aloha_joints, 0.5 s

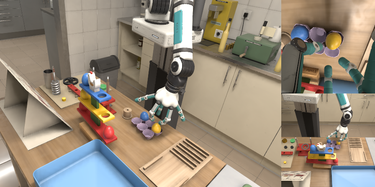R joints -63 53 94 -23 37 38, 362 459 99, 19 -15 -97, 72 69 3, 46, tips 0 -31 147, 113 -37 129, 18 25 147, -18 25 147, -112 -37 130. Torso joints 880. Base. Camera 876 994 657, -52 -68 -52, -83 56 9
[-1.095, 0.933, 1.644, -0.396, 0.653, 0.657, 0.29, 0.000, -0.031, 0.147, 0.113, -0.037, 0.129, 0.018, 0.025, 0.147, -0.018, 0.025, 0.147, -0.112, -0.037, 0.130, 0.880, 0.000, 0.000, 0.000]

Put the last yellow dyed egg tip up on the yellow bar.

[-1.103, 0.989, 1.612, -0.421, 0.637, 0.625, 0.29, 0.000, -0.031, 0.147, 0.113, -0.036, 0.130, 0.018, 0.025, 0.147, -0.018, 0.025, 0.147, -0.112, -0.036, 0.130, 0.879, 0.000, 0.000, 0.000]
